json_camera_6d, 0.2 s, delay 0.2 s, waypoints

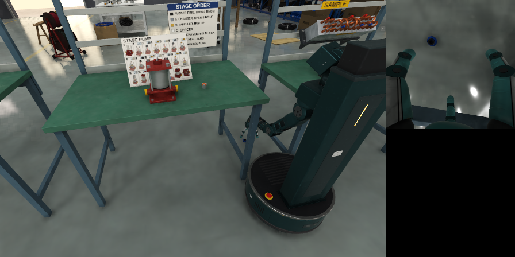R 518 49 1794, 3 79 62, -4 62 -79, 148, tips 0 -85 152, 73 42 153, -73 42 152. Base. Camera 1328, -3 -79 -62
{"arm": {"position": [0.518, 0.049, 1.794], "rotation": [0.999, 0.007, -0.050, -0.043, 0.618, -0.785], "gripper": 0.148, "thumb": [0.000, -0.085, 0.152], "index": [0.073, 0.042, 0.153], "middle": [-0.073, 0.042, 0.152]}, "base": [0.000, 0.000, 0.000]}

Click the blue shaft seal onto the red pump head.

{"arm": {"position": [0.520, 0.082, 1.820], "rotation": [0.999, 0.008, -0.050, -0.044, 0.618, -0.785], "gripper": 0.148, "thumb": [0.000, -0.084, 0.153], "index": [0.072, 0.042, 0.153], "middle": [-0.072, 0.042, 0.152]}, "base": [0.001, 0.000, 0.000]}
